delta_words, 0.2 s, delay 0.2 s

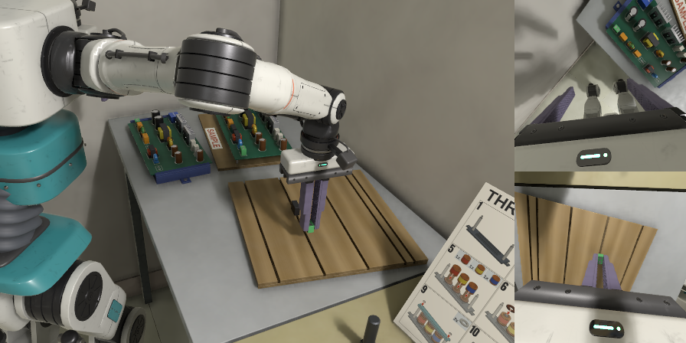R 124 581 722, 0 100 0, -95 0 -30, 12. L -433 466 1077, 0 100 0, 97 0 -23, 128. Base. Camera 643, 2 54 84, 100 -3 0

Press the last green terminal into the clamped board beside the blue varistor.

R left 42 up 21 away 65 ccw 32 close 12 L right 0
